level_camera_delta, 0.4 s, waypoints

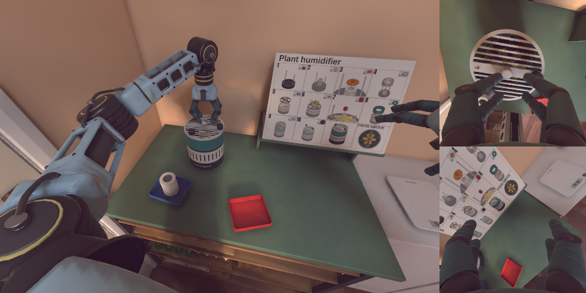R 393 231 263, 24 77 59, 52 41 -75, 112, tips 19 -66 131, 19 66 131, -19 66 131, -19 -66 131. L -50 367 537, -1 100 -1, 100 0 -5, 32, tips 19 24 131, 19 -24 131, -19 -24 131, -19 24 131. Base. Head 32 44. Camera 1416, 0 69 72, 100 0 0

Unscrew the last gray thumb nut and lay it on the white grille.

R500500500500500501500t500500500i500500500m500500500r500500500 L516500504501607499499t500501500i500500500m500500500r500500500 B500500500 E499500
